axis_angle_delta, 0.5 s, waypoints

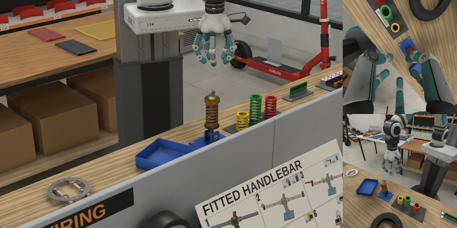R 637 34 267, 5 0 -100, 42 -91 2, 56, tips 0 -38 146, 33 -11 146, 21 28 146, -21 28 146, -33 -11 146. Camera 2231 -593 878, -87 26 -42, 30 95 -2

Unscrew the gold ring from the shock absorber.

position: 3.1 -1.7 -1.3; rotation: 0.04 0.02 -1.00 40.0; gripper: 5.8; thumb: 0.0 0.2 0.1; index: 0.2 0.0 0.1; middle: 0.2 0.2 0.1; ring: -0.2 0.2 0.1; little: -0.2 -0.1 0.1
